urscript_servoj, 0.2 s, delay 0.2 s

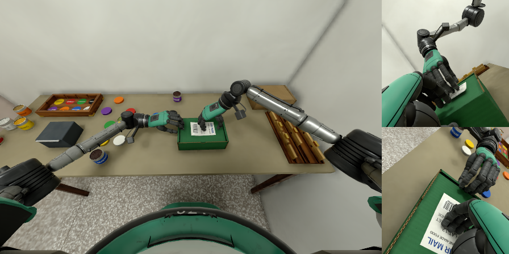R joints 55 39 -61 93 82 -72 -47, 460 -95 872, -1 -14 -99, 1 99 -14, 47, tips 15 14 124, 21 78 125, 4 76 125, -13 80 122, -27 82 109. L joints 38 39 -54 74 -37 61 75, 459 59 860, 3 -72 -69, -3 69 -72, 32, tips 15 -23 125, 21 -70 126, 4 -71 125, -13 -71 122, -28 -73 109. Torso joints 298. Base. Head 0 49. Camera 107 -1 1346, 60 0 -80, 0 -100 0
servoj([0.9619, 0.6877, -1.0714, 1.6227, 1.4346, -1.2647, -0.8153]) # right
rq_move(129) # right
set_thumb([0.015, 0.014, 0.124]) # right
set_index([0.021, 0.078, 0.125]) # right
set_middle([0.004, 0.076, 0.125]) # right
set_ring([-0.013, 0.080, 0.122]) # right
set_little([-0.027, 0.082, 0.109]) # right
servoj([0.6554, 0.6877, -0.9413, 1.2867, -0.6385, 1.0661, 1.3118]) # left
rq_move(169) # left
set_thumb([0.015, -0.023, 0.125]) # left
set_index([0.021, -0.070, 0.126]) # left
set_middle([0.004, -0.071, 0.125]) # left
set_ring([-0.013, -0.071, 0.122]) # left
set_little([-0.028, -0.073, 0.109]) # left
set_torso([0.298])
set_base([0.000, 0.000, 0.0000])
set_head([-0.0005, 0.8539])

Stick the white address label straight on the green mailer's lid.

servoj([0.9746, 0.6245, -1.0960, 1.5995, 1.4018, -1.2717, -0.7773]) # right
rq_move(110) # right
set_index([0.021, 0.079, 0.125]) # right
set_middle([0.004, 0.088, 0.127]) # right
servoj([0.6571, 0.6859, -0.9414, 1.2825, -0.6383, 1.0685, 1.3119]) # left
rq_move(168) # left
set_little([-0.027, -0.072, 0.109]) # left
set_base([0.000, 0.000, 0.0007])
set_head([-0.0032, 0.8539])
